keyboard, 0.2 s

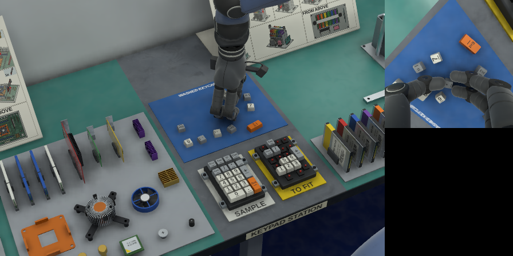R 56 1103 1138, 0 100 0, -36 0 -93, 9, tips 0 -18 159, 15 11 160, -15 16 160. Camera 1964, -2 72 70, 100 3 0

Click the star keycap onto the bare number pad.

> x1 thumb 0 1 0 index 0 2 0
